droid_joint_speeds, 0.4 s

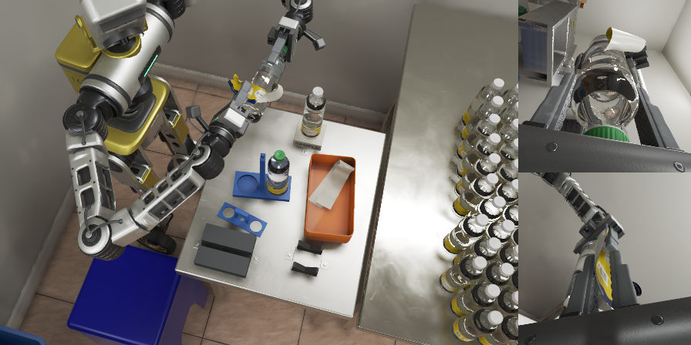R joints 86 56 -68 114 -21 36 -119, 392 -30 422, 0 100 0, 49 0 87, 13. L joints 95 62 -88 107 -1 46 7, 420 80 379, -1 -100 0, 0 0 100, 57. Torso joints 483. Base. Camera 678 -643 1393, -16 40 -90, 93 37 0

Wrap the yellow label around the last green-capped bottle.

[-0.04, 0.07, 0.07, 0.17, -0.06, -0.07, -0.12, 0.89, 0.00, 0.00, 0.00, 0.00, 0.00, -0.01, 0.00, 0.57, 0.000, 0.000, 0.000, 0.000]
